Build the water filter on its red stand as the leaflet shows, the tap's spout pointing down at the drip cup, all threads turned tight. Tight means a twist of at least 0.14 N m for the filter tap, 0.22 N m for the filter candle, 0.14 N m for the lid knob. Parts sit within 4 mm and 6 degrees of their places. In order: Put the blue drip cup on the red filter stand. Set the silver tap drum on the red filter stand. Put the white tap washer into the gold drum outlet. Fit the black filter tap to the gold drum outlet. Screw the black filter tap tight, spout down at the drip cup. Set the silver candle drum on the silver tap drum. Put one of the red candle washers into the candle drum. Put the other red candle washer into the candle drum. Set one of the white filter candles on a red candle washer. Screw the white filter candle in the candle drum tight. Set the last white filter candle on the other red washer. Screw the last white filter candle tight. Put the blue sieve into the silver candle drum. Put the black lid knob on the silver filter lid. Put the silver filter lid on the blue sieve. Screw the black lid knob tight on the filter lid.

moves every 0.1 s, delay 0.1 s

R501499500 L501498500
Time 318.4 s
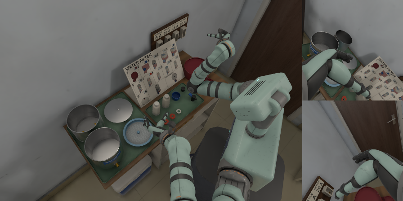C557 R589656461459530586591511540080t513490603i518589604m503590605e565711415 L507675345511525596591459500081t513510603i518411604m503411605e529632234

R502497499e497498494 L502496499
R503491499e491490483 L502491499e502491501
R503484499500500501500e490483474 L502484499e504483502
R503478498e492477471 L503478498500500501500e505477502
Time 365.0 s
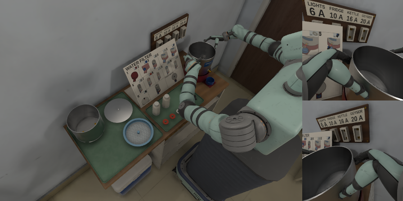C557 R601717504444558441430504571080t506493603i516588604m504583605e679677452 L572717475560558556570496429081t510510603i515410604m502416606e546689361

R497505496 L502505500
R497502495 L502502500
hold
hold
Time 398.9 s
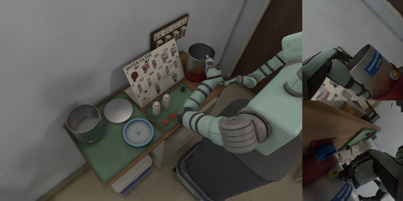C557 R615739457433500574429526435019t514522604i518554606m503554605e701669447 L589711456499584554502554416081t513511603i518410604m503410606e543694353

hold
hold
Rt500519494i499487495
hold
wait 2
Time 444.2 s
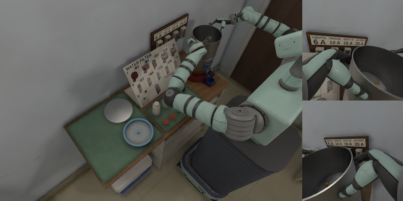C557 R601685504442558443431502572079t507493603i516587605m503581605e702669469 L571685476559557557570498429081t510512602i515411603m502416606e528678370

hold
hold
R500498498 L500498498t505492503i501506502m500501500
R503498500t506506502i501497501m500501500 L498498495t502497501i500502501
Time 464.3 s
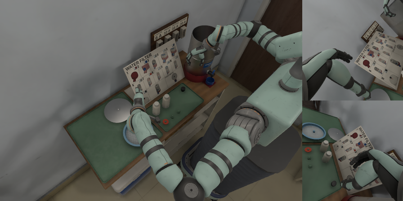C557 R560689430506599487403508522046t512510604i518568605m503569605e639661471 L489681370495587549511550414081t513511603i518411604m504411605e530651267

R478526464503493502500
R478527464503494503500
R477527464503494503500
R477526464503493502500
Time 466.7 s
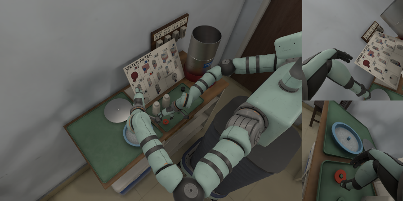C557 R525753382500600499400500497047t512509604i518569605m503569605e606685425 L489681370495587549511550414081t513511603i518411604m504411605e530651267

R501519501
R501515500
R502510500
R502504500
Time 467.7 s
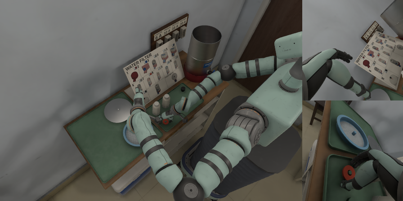C557 R524760382500600500400500497044t512511604i518567605m503567605e606689420 L489681370495587549511550414081t513511603i518411604m504411605e530651267

Rt500504500i500495500m500495500
Rt500504500i500496500m500495500
Rt500504500i500495500m500495500
Rt500499500i500496500m500499500
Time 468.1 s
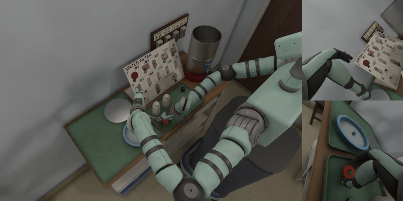C557 R524760382500600500400500497034t513515605i518562605m503561606e606689420 L489681370495587549511550414081t513511603i518411604m504411605e530651267

Rt500503500i500499500m500499500
R502498500t501508499i500498500m500498499
R502495500t501510498i500497499
R502484500t501510498i500495499m501496499
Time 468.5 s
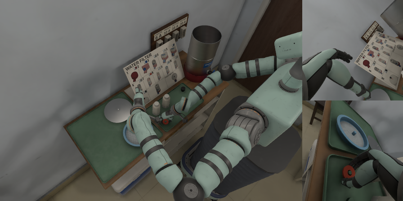C557 R525760382500600500400500497033t513516605i518561605m503561605e606689421 L489681370495587549511550414081t513511603i518411604m504411605e530651267

R502472501i499494499m501495499
R505460504500501500500t500508499e497480522
R509453508500502500500m500495499e498474527
R516454514499504499500e501472531
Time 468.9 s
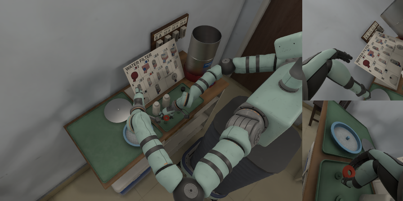C557 R526744384500600500400500498032t513516604i517561605m504561606e606681430 L489681370495587549511550414081t513511603i518411604m504411605e530651267

R522457520499507498500e506473533
R525460524500508497500e510476533
R527462526500508497500e512477531
R527463526499508497500e514476529
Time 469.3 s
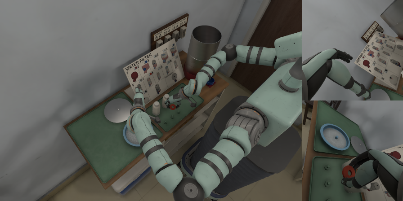C557 R536727394503600499400503509032t513515604i517560605m503560606e610670446 L489681370495587549511550414081t513511603i518411604m504411605e530651267

R527463526499509497500
R527463526500509497500
R528464526500509497500
R528463526500509497500
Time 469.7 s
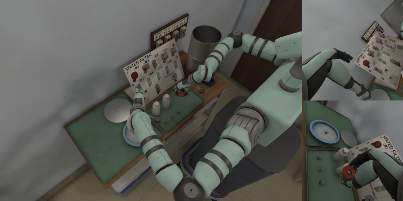C557 R548711406506600498403506522032t513515604i517560605m503560606e618658458 L489681370495587549511550414081t513511603i518411604m504411605e530651267

R527463526499508497500
R527463526499508497500
R527463527500509497500
R527464529500510496500
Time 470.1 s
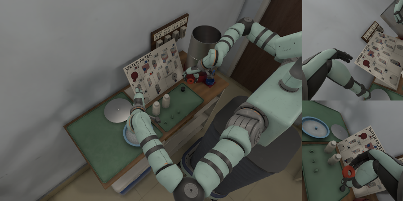C557 R559695417508600496407509535032t513515604i517560605m503560606e629644466 L489681370495587549511550414081t513511603i518411604m504411605e530651267

R526465531499511496500
R524466533499512496500
R522469536500513496500
R520472540499514496500
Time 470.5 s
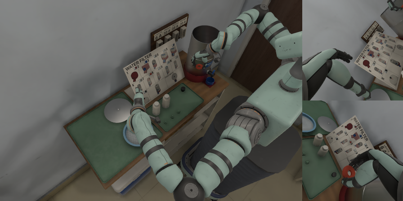C557 R569681432513599494415514550032t513515604i517560605m503560606e642631471 L489681370495587549511550414081t513511603i518411604m504411605e530651267

R519474543499515496500
R517477544499516496500
R516480545500516495500t499509499i500496499
R516483546500514496500
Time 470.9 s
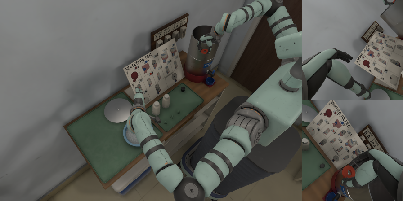C557 R577671452517598488430520569032t513515605i517560605m503560606e654624472 L489681370495587549511550414081t513511603i518411604m504411605e530651267

R517486546500512497500
R519491547500509497500e519504504
R520496548500507498500
R520499548500506499500
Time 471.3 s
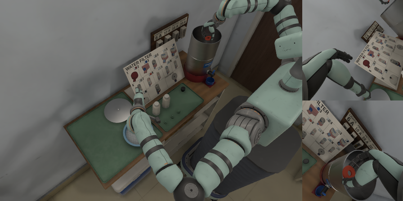C557 R584668473519597485442524578032t512515605i518560605m503561606e664625474 L489681370495587549511550414081t513511603i518411604m504411605e530651267

R519503545501505499500
R515518535501503499500
R511534523500502499500
R507543513
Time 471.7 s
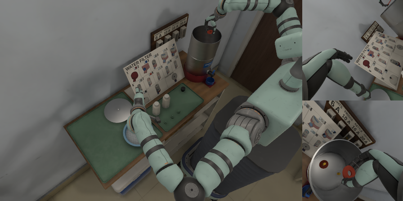C557 R590676489520597483447525581032t512515605i518560605m503561606e669631476 L489681370495587549511550414081t513511603i518411604m504411605e530651267

R505547508
R506545510
R508539514
R508533513
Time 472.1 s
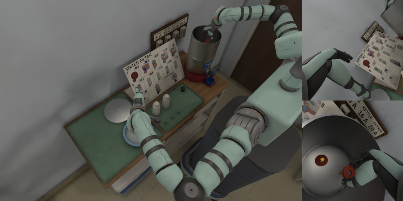C557 R592696494520597483447525581032t512515605i518560605m503561606e671642478 L489681370495587549511550414081t513511603i518411604m504411605e530651267

R506527509
R504520504
R502514500
R501507499
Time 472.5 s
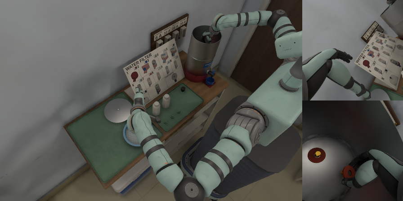C557 R594706496520597483447525581032t512515605i518560605m503561606e672647478 L489681370495587549511550414081t513511603i518411604m504411605e530651267

hold
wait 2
Rt501510498i500496499m500496499
hold
hold
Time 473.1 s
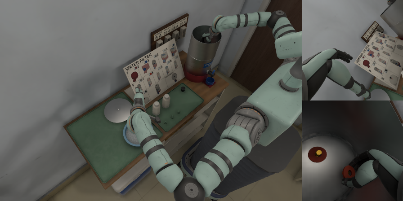C557 R594707496520597484447525581032t512516605i518560605m503561606e672647478 L489681370495587549511550414081t513511603i518411604m504411605e530651267

R500499500
R499500501
R499501501
R501501500
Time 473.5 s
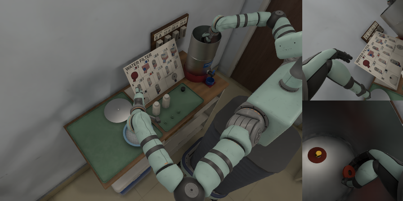C557 R593707497520597484447525581032t513516604i518561605m503561606e671648478 L489681370495587549511550414081t513511603i518411604m504411605e530651267

R502501499
R502501499
R502500499
R502500498
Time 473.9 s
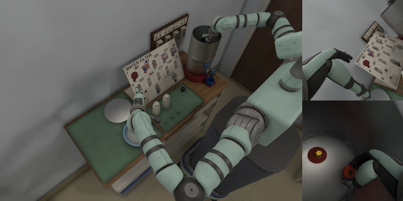C557 R593708497520597484447525581032t513516604i518561605m503561606e671648478 L489681370495587549511550414081t513511603i518411604m504411605e530651267

R502501499
R502501500
R501501500
R501501499
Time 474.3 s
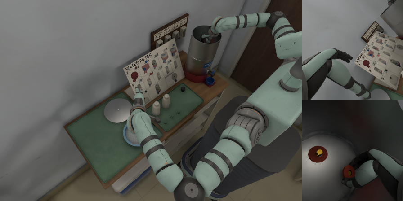C557 R593709496520597484447525581032t513516604i518561605m503561606e671649478 L489681370495587549511550414081t513511603i518411604m504411605e530651267

hold
hold
R502499500
hold
R501499500t500507499m500496499
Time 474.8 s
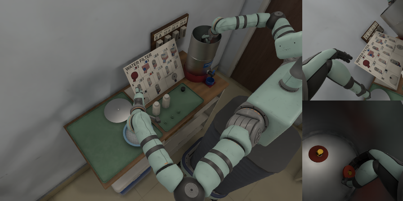C557 R593709496520597484447525581032t513516604i518561605m503561606e671649478 L489681370495587549511550414081t513511603i518411604m504411605e530651267

Rt500503500i500498500m500498500
Rt500499500i500501500m500501500
Rt500499500
Rt500499500i500502500m500502500
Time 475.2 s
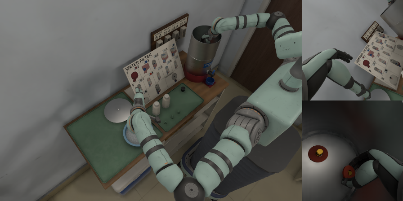C557 R593709496520597484447525581035t512514605i518562605m503562606e671649478 L489681370495587549511550414081t513511603i518411604m504411605e530651267

Rt500498500i500503500m500503500
Rt500496500i500505500m500505500
Rt500495500i500505500m500506500
Rt500497500i500504500m500504499
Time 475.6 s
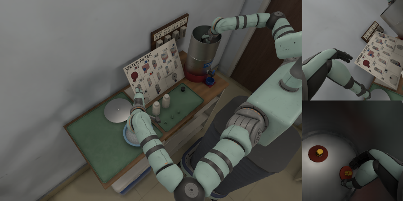C557 R593709496520597484447525581043t512511605i518566605m503567606e671649478 L489681370495587549511550414081t513511603i518411604m504411605e530651267

hold
hold
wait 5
R501485499t500499500i500501500m501501500
R500469497
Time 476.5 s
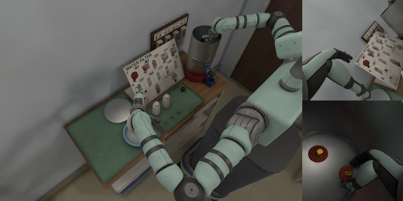C557 R593709496520597483447525581046t512510605i518568605m503569605e671648478 L489681370495587549511550414081t513511603i518411604m504411605e530651267

R497459489
R494454482i500501500
R494449484
R496447488500500500500
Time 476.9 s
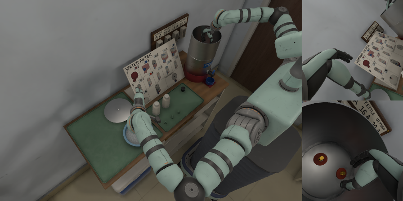C557 R591691491519597484447524581047t512509605i518569605m504569605e670637477 L489681370495587549511550414081t513511603i518411604m504411605e530651267

R496449488500499500500
R495453484500497501500
R489471470500493502500
R484490456500490503500
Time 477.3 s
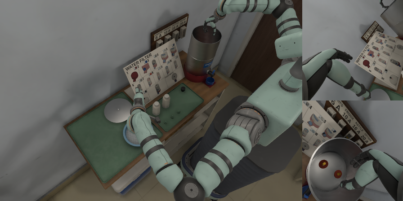C557 R588670484519597485444523579048t512509605i518570605m504569605e668628475 L489681370495587549511550414081t513511603i518411604m504411605e530651267

R481499451501489503500
R480502451501489503500
R480506452500488503500
R479511453500487504500
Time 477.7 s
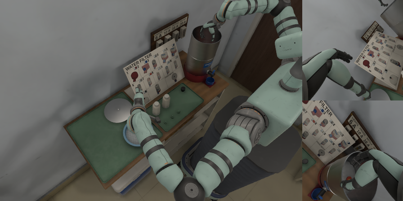C557 R579670463517598490430519569048t512509605i518570605m504569605e659627474 L489681370495587549511550414081t513511603i518411604m504411605e530651267

R477518457500486505500
R476524460500485505500
R476528464500485505500
R476530466501485505500e471532497
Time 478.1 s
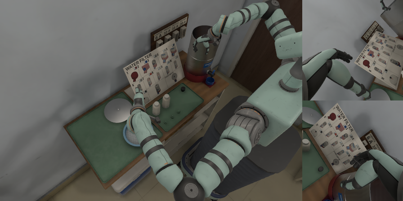C557 R568679444512599494416514552048t512509605i518570605m504569605e646634473 L489681370495587549511550414081t513511603i518411604m504411605e530651267

R475531466501484505500
R475532467501484505500
R476532467501485505500
R475532468501485505500
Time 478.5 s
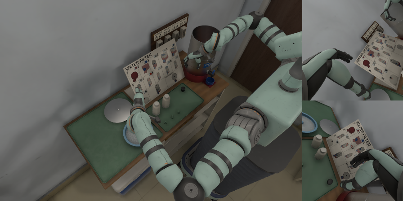C557 R556694429507600498405507531048t512509605i518570605m504569605e633649469 L489681370495587549511550414081t513511603i518411604m504411605e530651267

R474533471500486505500
R472534475500488504500
R469536481501490503500
R468537488501493503500
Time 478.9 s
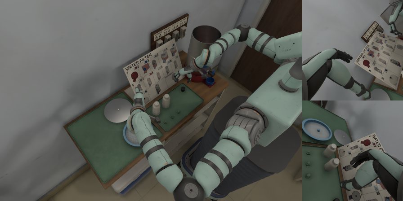C557 R544709416502600499401502511048t512509605i518570605m504569605e622663461 L489681370495587549511550414081t513511603i518411604m504411605e530651267

R469534496500496503500
R473530501
R479524504
R484518504
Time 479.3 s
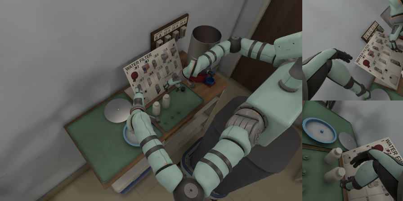C557 R530723414500600499400500505048t512509605i518570605m504569605e616672452 L489681370495587549511550414081t513511603i518411604m504411605e530651267

R491509503
R499502502
hold
hold
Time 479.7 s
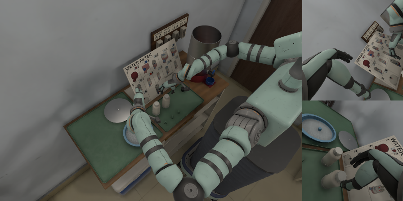C557 R527727415500600500400500506048t512509605i518570605m504569605e615673450 L489681370495587549511550414081t513511603i518411604m504411605e530651267

R501499501
hold
hold
hold
R502506501
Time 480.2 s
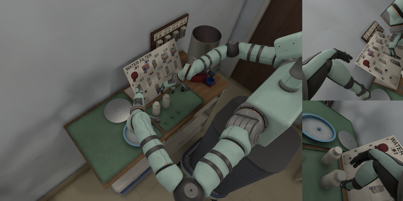C557 R526727415500600500400500506048t512509605i518570605m504569605e615673450 L489681370495587549511550414081t513511603i518411604m504411605e530651267

R502515501500499500500
R501518501
R501517500
R501513500
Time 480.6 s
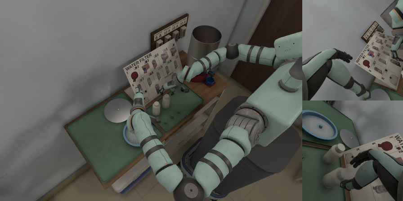C557 R526734415500600500400500505048t512509605i518570605m504569605e615678448 L489681370495587549511550414081t513511603i518411604m504411605e530651267

R502509500
R502504499
hold
hold
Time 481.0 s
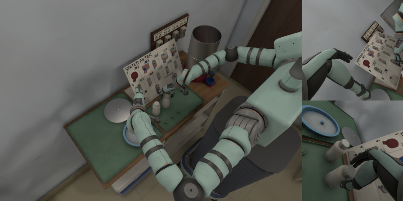C557 R526738415500600500400500505048t512509605i518570605m504569605e615679447 L489681370495587549511550414081t513511603i518411604m504411605e530651267

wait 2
Rt500505500i500495500m500495500
R501499500501500500500
Ri500495500
R502498500t500504500i500495500m500495500
Rt500504500i500496500m500495500
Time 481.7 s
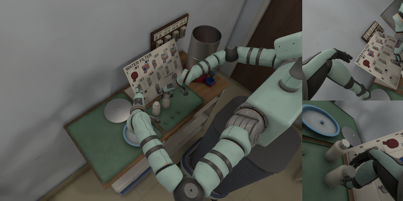C557 R526738415500600501400500505037t512514605i518564605m504564605e615679447 L489681370495587549511550414081t513511603i518411604m504411605e530651267

Rt500504500i500495500
Rt500504500i500496500m500495500
Rt500505500i500496500m500496500
Rt500505500i500496500m500496500
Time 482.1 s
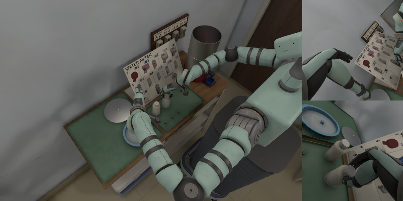C557 R527738415500600501400500505027t513518605i518559605m504558605e615679447 L489681370495587549511550414081t513511603i518411604m504411605e530651267

Rt500505500i500496500m500495500
Rt500502500i500499500m499500500
Rt501515496i499491498m500496499
Rt503529489i499483494m500492496
Rt504536483i499477491m500488495
R501498500
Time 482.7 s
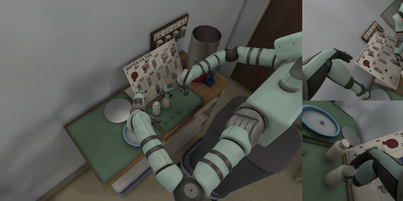C557 R527738415500600501400500505022t513522604i518557605m503556605e615679447 L489681370495587549511550414081t513511603i518411604m504411605e530651267

R501494500t504535484i499475490m501487495
R501483500t505534484
R502470500
R502457500e497475508
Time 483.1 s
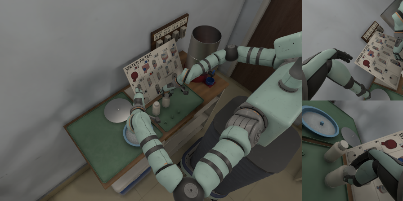C557 R526733415500600500400500505021t513522605i514557605m503556605e615676449 L489681370495587549511550414081t513511603i518411604m504411605e530651267

R502449500e496469508
R503446501e497469508
R505447503t501535483i503475490e499470509
R509447508e504470511
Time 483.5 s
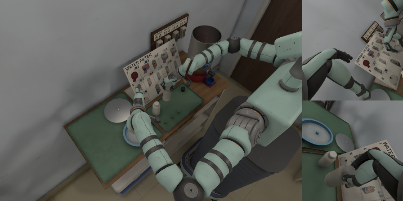C557 R527712416500600501400500505021t515522605i514557605m503555605e615662454 L489681370495587549511550414081t513511603i518411604m504411605e530651267

R513448512e509470513
R518451516e513471515
R521454519
R522453521500499500500
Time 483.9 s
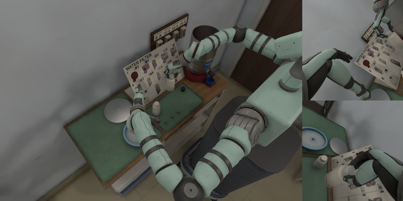C557 R533691421499600501400499505021t512523604i518557605m503556605e621650461 L489682370495587549511550414081t513511603i518411604m504411605e530651267

R522453521
R522454520
R522455520500499499500
R523455521
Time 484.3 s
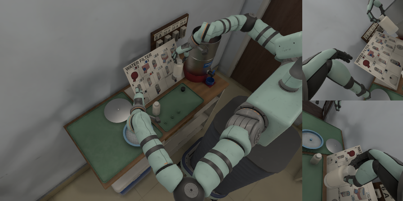C557 R542671430499600501400499504021t511523604i518557605m503556605e631638467 L489681370495587549511550414081t513511603i518411604m504411605e530651267

R524456524 L503498501
R526461528 L509497510500504500500e493506507
R528466532500499500500 L516496520501508500500e488510513
R529472537 L522496530501511500500
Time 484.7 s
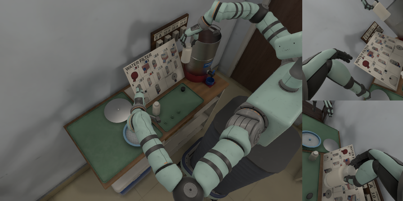C557 R552653441499600501400499503021t511523604i518557605m503556605e642631471 L491681373497587550507550414081t513511603i518411604m504411605e528653269

R530480540 L527496536501514500500
R531486542 L528495538502515500500e480519528
R531491543500499499500 L529495539502515500500e479526532
R530494543 L529495539502515499500e479523538
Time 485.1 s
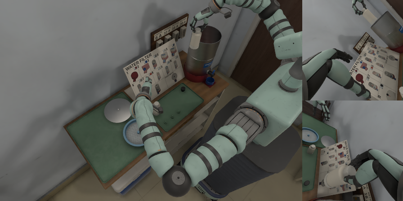C557 R565646460499600501400499502021t511523604i518557605m503556605e656631475 L502680389508586551489552415081t513511603i518411604m504411605e519659281

R530498542 L528496538502515499500
R530502541500499500500t506535483m500486494 L529495538502515500500
R527511538 L529495539502515500500
R517527524 L528495539502515499500
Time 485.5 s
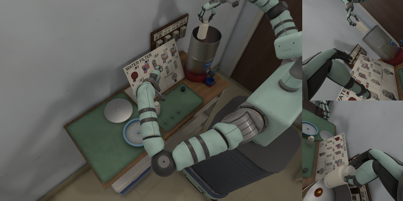C557 R577647478500600500400500500021t511523604i518557605m503556605e668635477 L514679406520584550470554421081t513511603i518411604m504411605e511668300

R507542508 L528495539502514499500
R500547499 L528496538502514500500
R498546496 L527496537502514500500
R498539496 L525496534502513499500
